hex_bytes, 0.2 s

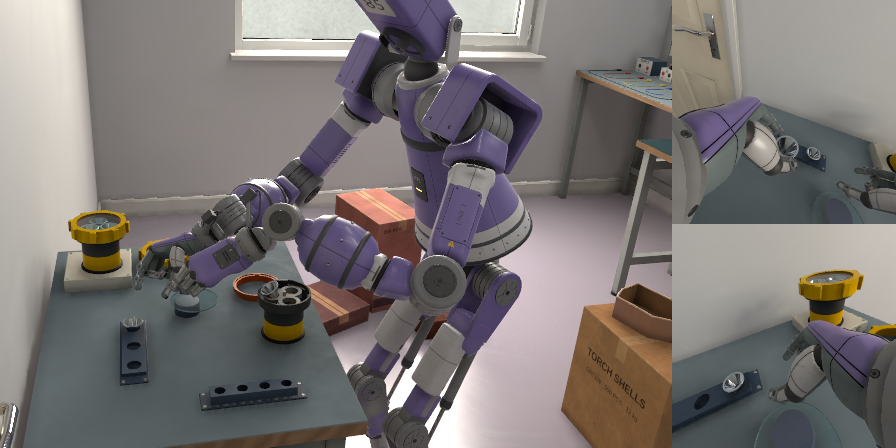R -338 743 1319, -27 74 -61, -91 0 40, 32, tips 15 14 125, 15 79 125, 6 43 74, -10 40 66. L -240 651 1184, -53 74 41, 62 1 79, 19, tips 15 -22 124, 15 -70 125, 7 -44 69, -10 -41 61. Base. Camera 794, 2 40 92, 100 -6 0

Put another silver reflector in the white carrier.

800800800800800800A9A8008008008008008008008008008008008007479DE6AD7148108EFF437EE7FB7F98008008008018007F48007F3801800800800
